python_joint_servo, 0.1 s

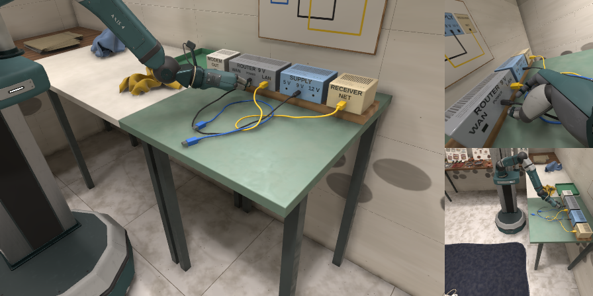R joints -51 60 87 -36 73, 513 608 54, -1 89 -46, 100 1 0, 15, tips 15 25 124, 15 69 125, 7 42 72. Torso joints 615. Base. Camera 1070 -80 417, -57 60 -56, 75 66 -7
arm.servo_j([-0.881, 1.054, 1.511, -0.622, 1.273])
arm.gripper.move(0.015)
arm.move_thumb(0.015, 0.025, 0.124)
arm.move_index(0.015, 0.069, 0.125)
arm.move_middle(0.007, 0.042, 0.072)
torso.move(0.615)
base.move(0.000, 0.000, 0.000)

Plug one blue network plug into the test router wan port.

arm.servo_j([-0.857, 0.963, 1.633, -0.654, 1.272])
arm.gripper.move(0.018)
arm.move_thumb(0.015, 0.024, 0.124)
arm.move_index(0.015, 0.070, 0.125)
arm.move_middle(0.007, 0.043, 0.073)
